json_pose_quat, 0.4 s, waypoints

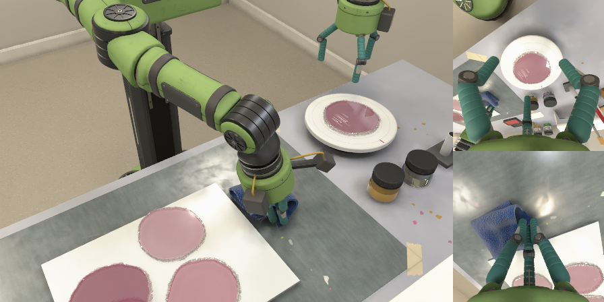R 656 -89 871, 7 26 -96, 99 9 9, 9. L 488 216 982, 0 0 -100, 0 100 0, 102. Camera 997 -416 1451, -62 40 -68, 54 84 0
{"right": {"position": [0.656, -0.089, 0.871], "rotation": [0.063, -0.664, -0.736, -0.120], "gripper": 0.009}, "left": {"position": [0.488, 0.216, 0.982], "rotation": [0.000, 0.000, -1.000, 0.000], "gripper": 0.102}}

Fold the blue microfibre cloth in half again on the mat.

{"right": {"position": [0.652, -0.084, 0.871], "rotation": [0.064, -0.663, -0.736, -0.120], "gripper": 0.000}}
